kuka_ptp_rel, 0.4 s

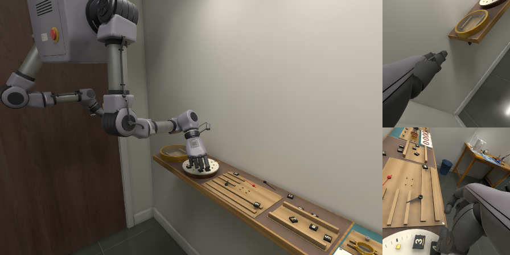R joints -14 6 95 -27 -101 138, 255 -418 54, 14 -12 -98, -70 -71 -1, 15, tips 15 26 109, 23 67 110, 5 44 74, -11 40 66, -27 38 60. L joints -40 10 131 27 -58 -33, 242 240 108, 0 0 -100, -82 57 -1, 29, tips 56 -104 75, 30 -143 96, 5 -153 102, -20 -145 97, -44 -123 85. Torso joints 660. Base. Camera -418 -856 466, 77 58 -28, 60 -80 0

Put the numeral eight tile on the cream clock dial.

R: PTP_REL {A1 -10.32, A2 18.72, A3 4.91, A4 19.51, A5 2.18, A6 3.42}
R: GRIP(14.9)
L: PTP_REL {A1 0.03, A2 0.09, A3 -0.01, A4 0.02, A5 0.02, A6 0.06}
L: GRIP(28.8)
